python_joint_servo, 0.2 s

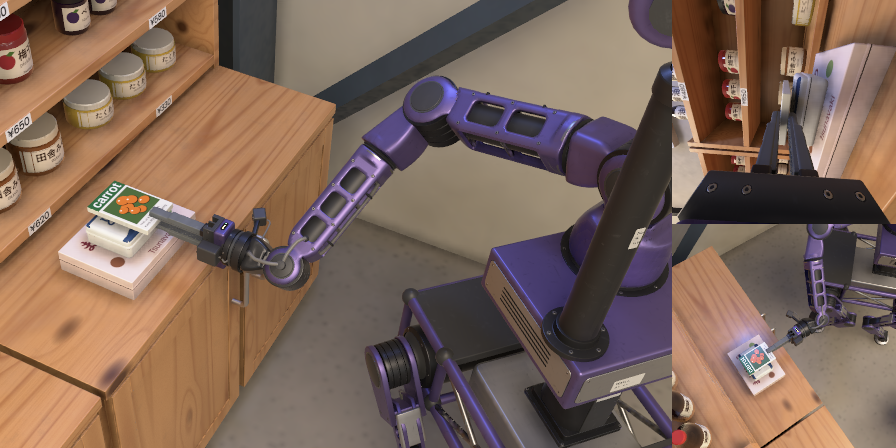R joints -20 102 54 85 155 72 39, 435 591 104, 70 71 1, 1 1 -100, 11. Torso joints 47. Camera -609 753 1097, 66 -31 -69, -35 -93 8
arm.servo_j([-0.351, 1.772, 0.942, 1.483, 2.699, 1.256, 0.677])
arm.gripper.move(0.011)
torso.move(0.047)

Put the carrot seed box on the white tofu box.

arm.servo_j([-0.356, 1.786, 0.935, 1.464, 2.686, 1.250, 0.690])
arm.gripper.move(0.000)
